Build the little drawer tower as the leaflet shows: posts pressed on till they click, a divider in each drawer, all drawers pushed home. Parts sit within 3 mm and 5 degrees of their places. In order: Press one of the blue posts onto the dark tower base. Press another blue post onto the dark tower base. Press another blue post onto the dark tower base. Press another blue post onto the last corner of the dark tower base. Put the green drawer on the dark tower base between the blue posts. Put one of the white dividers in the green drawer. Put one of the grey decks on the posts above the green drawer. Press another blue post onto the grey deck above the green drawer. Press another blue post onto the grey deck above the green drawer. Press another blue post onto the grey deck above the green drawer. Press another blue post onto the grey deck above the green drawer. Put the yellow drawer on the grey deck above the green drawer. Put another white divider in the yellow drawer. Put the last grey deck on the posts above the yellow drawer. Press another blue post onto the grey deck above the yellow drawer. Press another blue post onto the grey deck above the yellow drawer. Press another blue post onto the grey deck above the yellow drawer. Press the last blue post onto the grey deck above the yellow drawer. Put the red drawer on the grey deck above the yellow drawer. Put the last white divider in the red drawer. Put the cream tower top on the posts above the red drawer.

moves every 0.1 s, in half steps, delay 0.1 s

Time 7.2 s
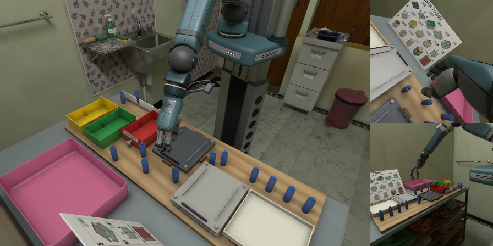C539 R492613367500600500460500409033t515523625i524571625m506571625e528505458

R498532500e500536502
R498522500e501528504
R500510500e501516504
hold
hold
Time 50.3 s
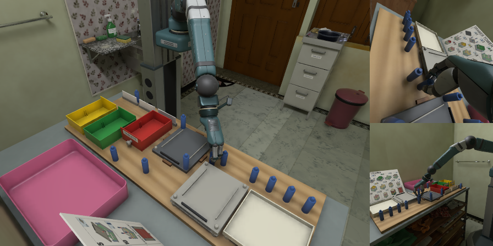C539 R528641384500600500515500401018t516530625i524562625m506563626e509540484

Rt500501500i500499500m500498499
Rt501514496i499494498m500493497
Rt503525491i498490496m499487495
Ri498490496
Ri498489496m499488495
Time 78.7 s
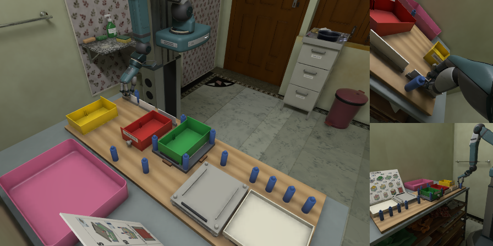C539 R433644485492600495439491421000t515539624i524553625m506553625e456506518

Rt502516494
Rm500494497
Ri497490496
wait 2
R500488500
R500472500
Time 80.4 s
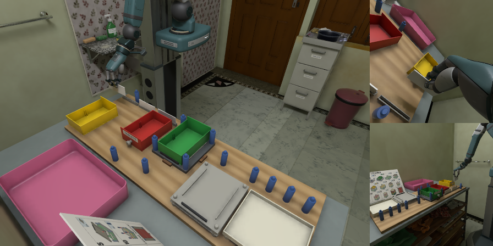C539 R422623472489599498443491418000t515540624i524552626m507553625e466494528

R484496483500498502500
R495498495
hold
hold
hold
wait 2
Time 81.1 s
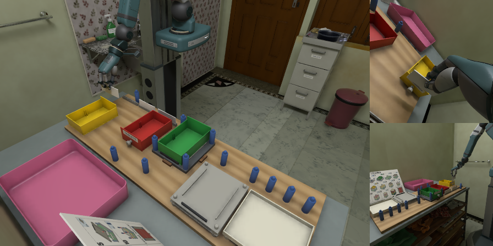C539 R418623467487599498445492417000t515540624i524552626m507553625e464495527

R502500501
hold
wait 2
B502500499
B508500499
B516500499
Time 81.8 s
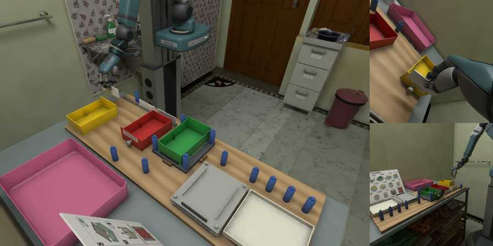C539 R418623468487599498445491417000t515540624i524552626m507553625e465495527

B526500499
B534500499
B542500499
B548500498
B555500498
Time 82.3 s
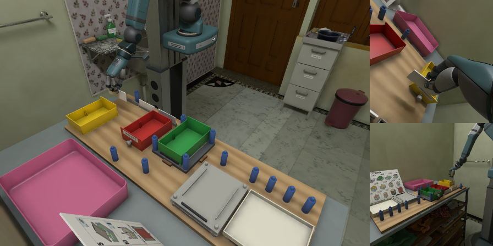C539 R430623459487599498445492417000t515540624i524552626m507553625e477495518

B560500497
B564500497
B567500497
B569500497
B570500497
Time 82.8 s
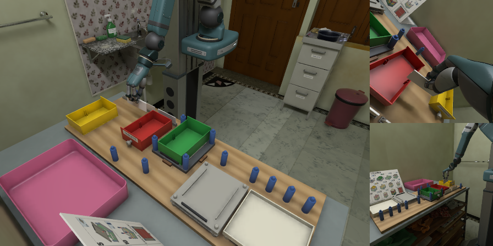C539 R455623440487599499444492418000t515540624i524552626m507553625e503495498

B569500497
B567500497
B565500497
B561500497
B556500497
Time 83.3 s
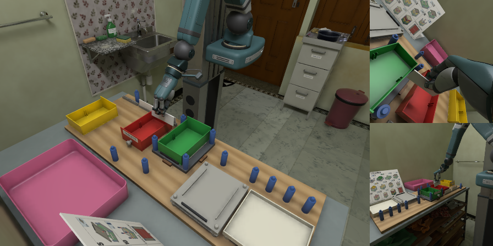C539 R484623418487599499443492418000t515540624i524552626m507553625e532495476

B550500498
B544500498
B537500498
B528500499
B519500500
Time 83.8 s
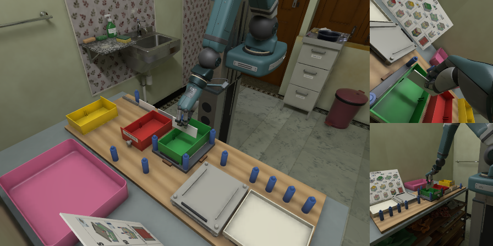C539 R503623403487599499443492419000t515540624i524552626m507553625e552495460

B511500500
hold
hold
hold
hold
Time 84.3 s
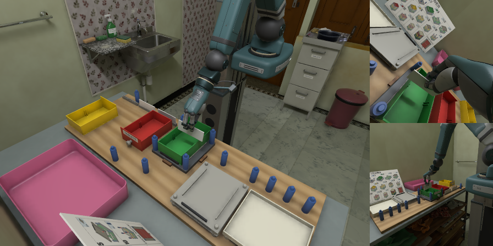C539 R508623399487599499442492419000t515540624i524552626m507553625e557495456

hold
R488504511500506498500
R474508521498510499500
R474510521498512499500
R479510517498510499500
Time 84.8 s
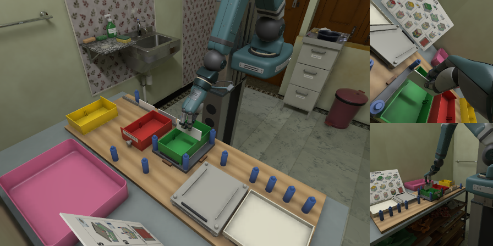C539 R505624401488599499439491421000t515540624i524552626m507553625e555496457

hold
R495500503
hold
hold
hold
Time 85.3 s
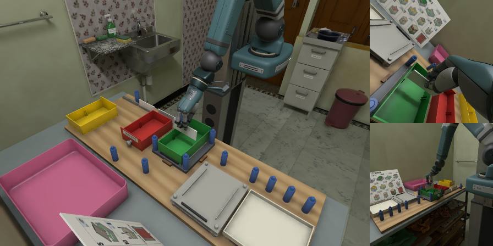C539 R503625403488599498436491424000t515540624i524552626m507553625e553497457

R499504502
R497510503
R496512501
R500512500
R502510500
R502508500
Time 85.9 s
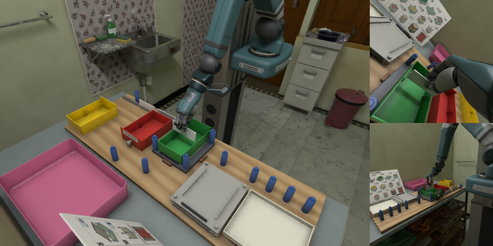C539 R502627403488599498436491424000t515540624i524552626m507553625e552498456

R501512498
R502520500
R500526500
R500528500
R500518500
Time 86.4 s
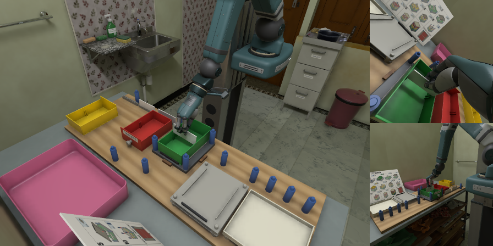C539 R503631403488599498436491424000t515540624i524552626m507553625e549501453

hold
hold
hold
R499510502
R499522502501502498500
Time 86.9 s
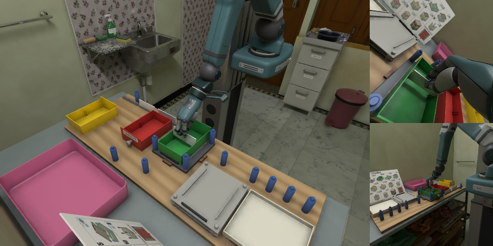C539 R502634403488599498436491424000t515540624i524552626m507553625e548503452

R499524502
R500520500
R500514500
R500510502
hold
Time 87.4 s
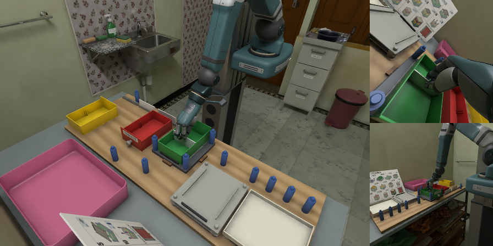C539 R502639403489599499435492424000t515540624i524552626m507553625e545506450

R500502500
hold
hold
Rt501511496i498494498m499495498
Rt500504499i499498499m500498499
Rt500499500i500501500m500501500
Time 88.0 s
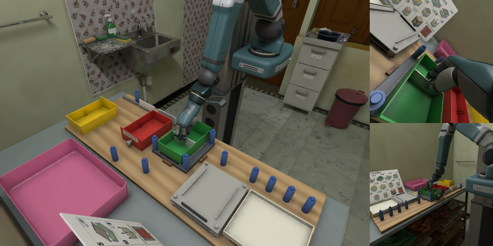C539 R502640403489599499435492424000t515540624i524552626m506553625e545507450

Rt500497500i500503500m500503500
Rt500495500i500505500m500505500
Rt500492500i501511500m500508500
Rt500495500i500508500m500506500
Ri500504500
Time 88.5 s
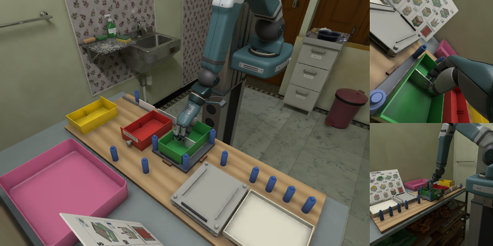C539 R502640403489599499435492424009t515534624i524558626m506559625e545507449

R500496500
R500484500
R500468498t500501500i500499499
R498460490t501505499i500497499m500499500
R490460476500498500500t501500500i500499500m500501500
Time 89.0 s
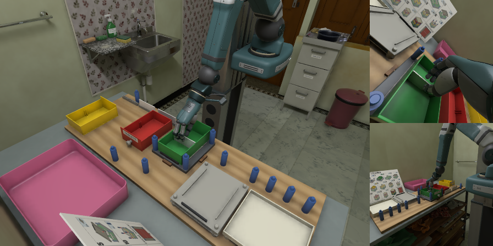C539 R502636403489599499435492424015t515532624i524562625m506562625e547504451

R483476457501498498500t501505499i499497500m500498500
R478492442501498496500t501510497i499495499m500495498
R469502423501498496500t501513496i499493498m500493498
R464504408501496496500t499495502i501503501m500501501
R464504402501496496500
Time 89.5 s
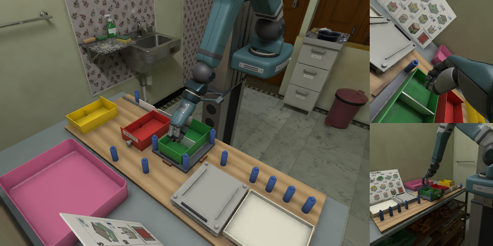C539 R497631390492600499437494423000t516542621i523556624m506558623e548505449

R464504400499498494500t499490503
R464504400499498494500i500502500
R462504402499498496500
R464504402499498496500
R466504407499500496500
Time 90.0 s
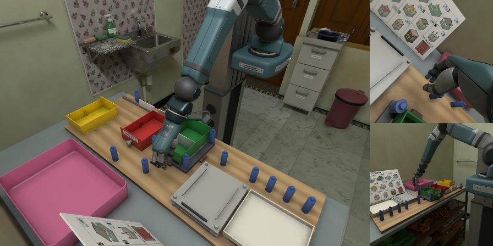C539 R488632366497600500438498421013t515533625i524561626m506561625e544520438

R473502428499500496500
R483502453
R492500477
hold
hold
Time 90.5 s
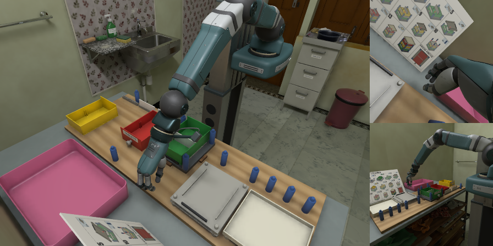C539 R481633347501600501438501421013t515533625i524561625m506561625e541534431

hold
hold
B504500500
B516500500
R501500498 B532500500
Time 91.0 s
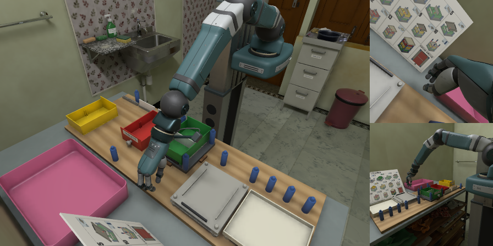C539 R481633346500600500438500421013t515533625i524561625m506561625e542533430

B544500500
B551500500
B551500500
B544500500
B533500500
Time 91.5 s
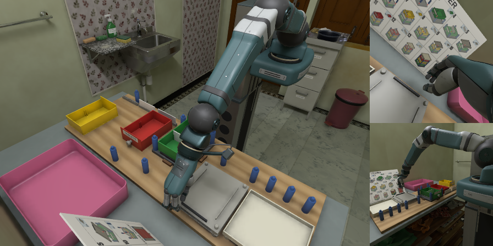C539 R501633330500600500439500421013t515533625i524561625m506561625e560534416

B517500500
hold
hold
R502516500 B500500500
R507532494
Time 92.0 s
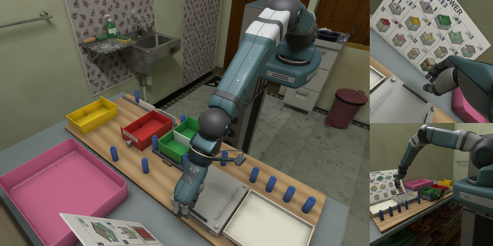C539 R506633327500600500438500421013t515533625i524561625m506561625e567534411

R505540495
R500540500
R500530502
R502520501
R511510512
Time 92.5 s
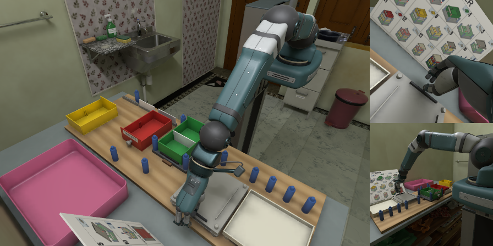C539 R507642326501600500439500421013t515533625i524561625m506561625e566540409

R518502522
R518494522
R512488516
R506470507
R500454502t500498500
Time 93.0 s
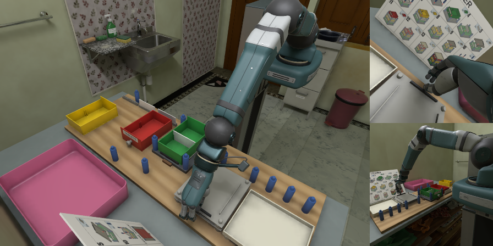C539 R510642330500600500439500421012t515533624i524561625m506561625e567535410

R500450500t500499500
R500458500
R500476500
hold
R500500500
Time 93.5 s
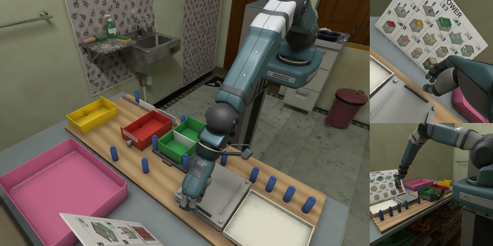C539 R510632331500600500439500421014t515532624i524561625m506561625e569528412

hold
hold
R500502502505500497500t500496500i500505500m500505500
R501502504512498491500
R501504506521498485500
R502506508524500482500i500501500
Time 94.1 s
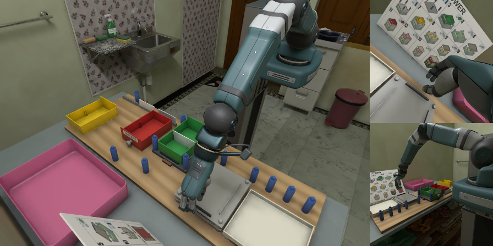C539 R511632331505600507439508421021t515529624i524565625m506565625e568529412

R502508508526500479500
R504506507526500479500
R503506505521500483500
R501504506516500488500
R501502504509500494500
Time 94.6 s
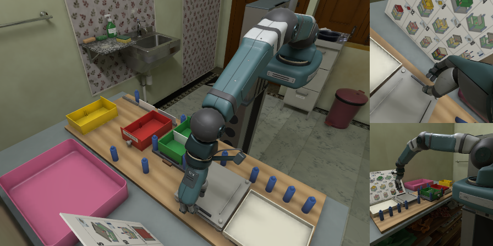C539 R512634334521594528443535426022t515528624i524566625m506566625e565542409

hold
hold
hold
hold
R500510500
R502522500
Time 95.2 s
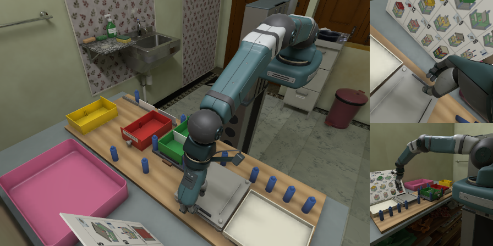C539 R512634334523592530444538427022t515528624i524566625m506566625e565545408

R502536500
R502544500
R500538500
R500528500
R500514500
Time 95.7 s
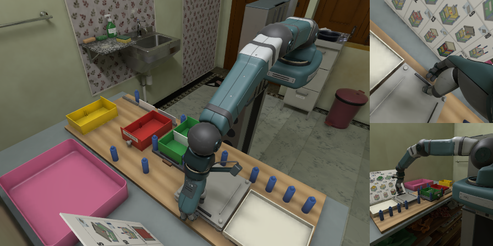C539 R512644334523592531444538427022t515528624i524566625m506566625e564551407

R500504500
hold
Rt500505500i500495500m500495500
hold
Rt500505500i500495500m500495500
Rt500505500i500495500m500495500
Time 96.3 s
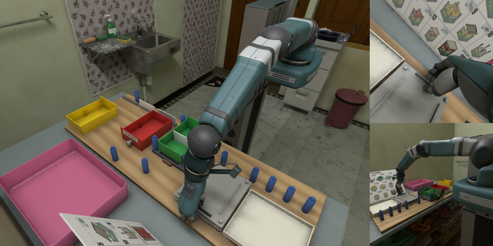C539 R512645334523592530444538427016t515531624i524562625m506563625e564552407

Rt500504500i500495500m500495500
Rt500504500i500497500m500494500
Rt500504499i499498499m500498499
Rt501511496i499496498m500496497
Rt502518493i498493497m499493496
Rt502518493i499492497m499493496
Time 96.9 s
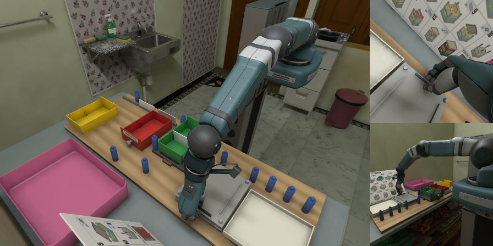C539 R512645334523592530444538427008t515535624i524558625m507558625e564552407

Ri499491497m499492496
hold
hold
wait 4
R502492500
R502484500
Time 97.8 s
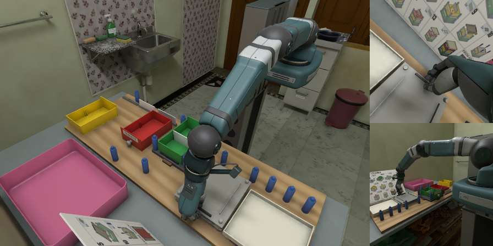C539 R512645334523593530444538427006t515536624i524557625m506558625e564552407

R500482500
R500484500
R500488500
R500494500502498500500
hold
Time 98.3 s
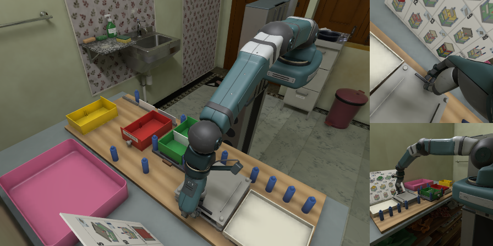C539 R512641334523593530444538427007t515536624i524557625m506558625e564549407

hold
R500500502
hold
hold
hold
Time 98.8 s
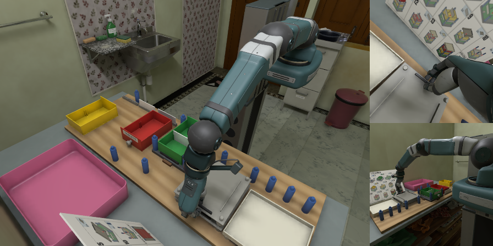C539 R512641334523592531444538426007t515536624i524557625m506558625e564550407

R500480500
R500462502
R506446507
R512442514501502498500
R523452529t501518494i498492497m500493498
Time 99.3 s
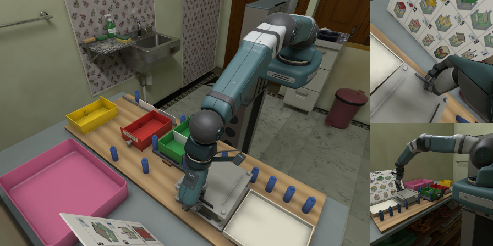C539 R513633335523592531444538426007t515535624i524557625m506558625e565544408

R537468545503502497500
R552478562505502497500
R561484574505502495500
R565488581505502495500
R562488578505502495500
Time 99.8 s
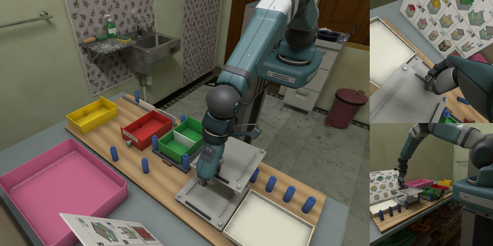C539 R524626348525591532444541428007t515536624i524557625m507558626e571522415

R547490561505502495500
R532494540
R515498519
R505500505
hold
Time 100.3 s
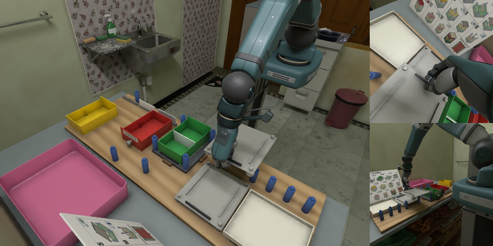C539 R535624362528590534444544430007t515536624i524557625m507558625e576509422

hold
hold
B497500500
B487500500
B472500500
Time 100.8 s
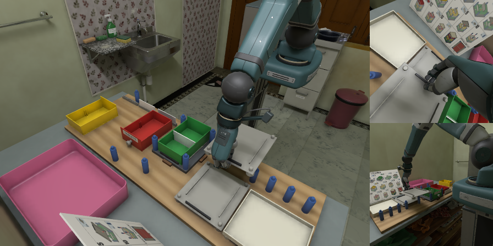C539 R535624363528590534444544430007t515536624i524557625m507558625e576509422

B459500500
B449500500
B443500499
Rt503518493m499492496 B441500499
B443500500
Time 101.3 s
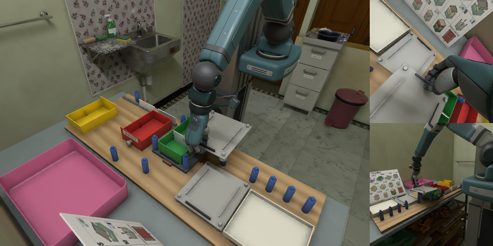C539 R514624379528590534444544430007t515536624i524557625m507558625e558509436

R500498500 B448500500
B457500500
B470500500
B484500500
hold
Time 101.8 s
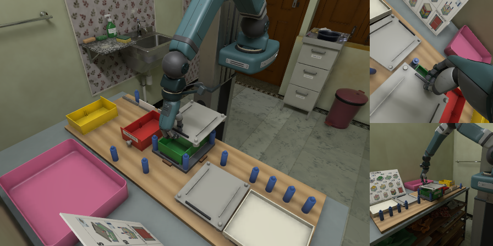C539 R496624393528590534444544430006t516536624i524557625m506557625e538509452

hold
hold
hold
hold
hold
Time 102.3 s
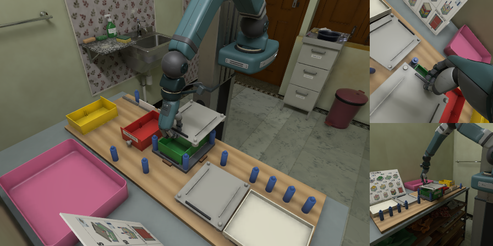C539 R496624393528590534444544430006t516536624i524557625m506557625e537509453

hold
hold
R492500492
R481502482502500500500
R471506472
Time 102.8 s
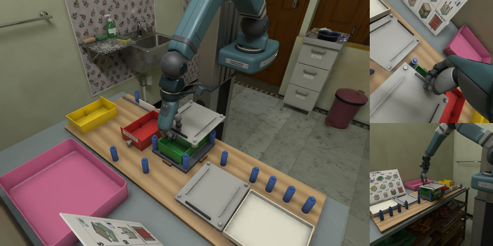C539 R495624392528590534444544430006t516535624i524557625m506557625e536510452

R467508467502498500500
R475510471
R483512481
R492508492
R497502497
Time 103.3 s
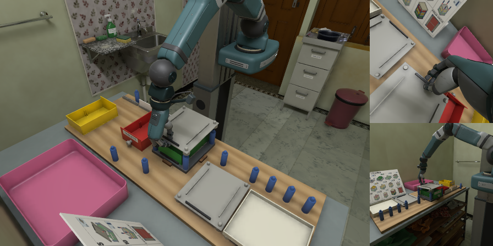C539 R488627385528589535445545430007t516535624i524557625m506557625e532518448

hold
Rt501519493m500494498
hold
hold
R500500500
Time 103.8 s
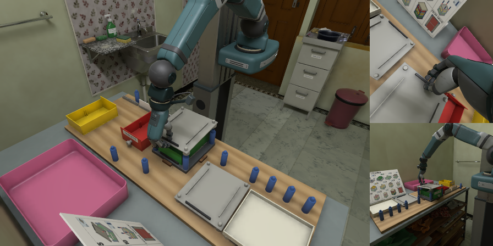C539 R488627385528589535444545430007t515536624i524557625m507558625e532519447

R500504500t502518493m499492496
R500510500
R500512500
R500512500
R502512501
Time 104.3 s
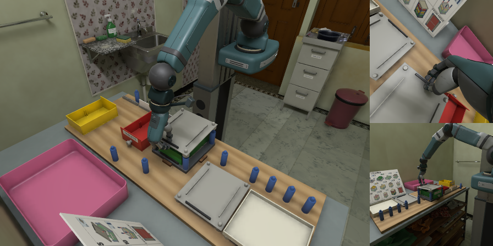C539 R488629385528589535444545430006t515536624i524557625m507557625e532520447

R502506501497500503500
R503500503493500506500
R503498503493500506500i498493498m499494498
R503498503493500506500
hold
